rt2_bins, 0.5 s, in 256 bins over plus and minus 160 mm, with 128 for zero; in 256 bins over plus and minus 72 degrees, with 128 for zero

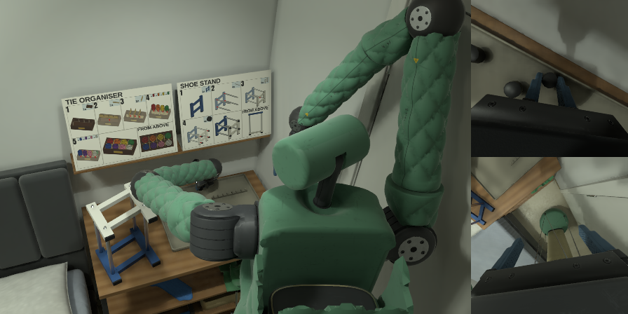R 444 -15 581, 0 0 -100, 0 -100 0, 110. L 951 293 22, 36 25 -90, 58 -82 0, 29. Base. Camera -689 285 1579, 77 -7 -64, -3 -100 7

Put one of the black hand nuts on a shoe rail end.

0 128 128 128 128 128 128 0 117 137 151 127 127 128 255 128 128 128
